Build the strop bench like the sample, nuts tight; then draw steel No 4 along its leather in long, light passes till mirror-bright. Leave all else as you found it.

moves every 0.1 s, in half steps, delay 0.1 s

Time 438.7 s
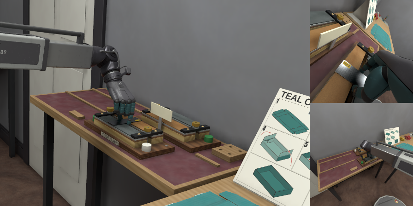C516 R476613591502600499561498421015t515522622i516572623m507532570r492528565l484531557e440560592

R497502505
R521502472
R536502458
R539502454
R537500452
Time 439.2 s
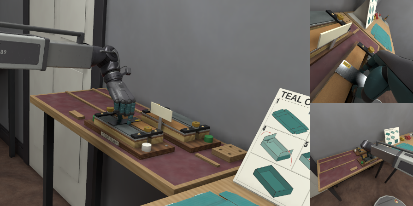C516 R480613586501600499561498421015t515522622i516571623m507532570r492528565l484531557e443560588

R537500452
R537502454
R533502459
R521500472
hold
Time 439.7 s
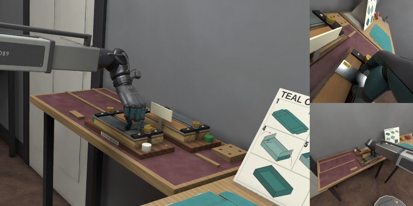C516 R488613576501600499561498421015t515522622i516571623m507532570r492528565l484531557e449560579

R503502497
R502502499
R500500502
R489502518
R477502533
R469502542
